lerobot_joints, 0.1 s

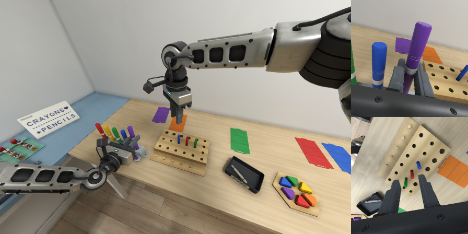R joints 110 4 -107 77 -67 80 -56, 459 31 231, 0 0 -100, 83 55 0, 32. L joints 60 65 -114 122 -53 -60 -57, 449 215 109, 96 -24 -16, -24 -97 1, 17. Torso joints 433. Base. Head 5 40. Camera 125 7 515, 76 6 -64, 8 -100 0
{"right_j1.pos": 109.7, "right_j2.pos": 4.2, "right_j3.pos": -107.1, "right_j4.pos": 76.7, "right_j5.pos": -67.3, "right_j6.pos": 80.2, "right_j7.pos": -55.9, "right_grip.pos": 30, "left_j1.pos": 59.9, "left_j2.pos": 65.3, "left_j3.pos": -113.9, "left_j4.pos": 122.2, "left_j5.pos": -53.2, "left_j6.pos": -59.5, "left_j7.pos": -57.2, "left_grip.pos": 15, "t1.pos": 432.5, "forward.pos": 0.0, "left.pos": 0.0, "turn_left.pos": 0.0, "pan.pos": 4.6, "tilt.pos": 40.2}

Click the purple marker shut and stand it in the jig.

{"right_j1.pos": 109.7, "right_j2.pos": 4.2, "right_j3.pos": -107.1, "right_j4.pos": 76.7, "right_j5.pos": -67.3, "right_j6.pos": 80.2, "right_j7.pos": -55.9, "right_grip.pos": 30, "left_j1.pos": 57.9, "left_j2.pos": 63.5, "left_j3.pos": -114.0, "left_j4.pos": 119.3, "left_j5.pos": -55.2, "left_j6.pos": -60.2, "left_j7.pos": -55.2, "left_grip.pos": 0, "t1.pos": 432.5, "forward.pos": -0.1, "left.pos": 0.0, "turn_left.pos": 0.0, "pan.pos": 4.6, "tilt.pos": 40.1}
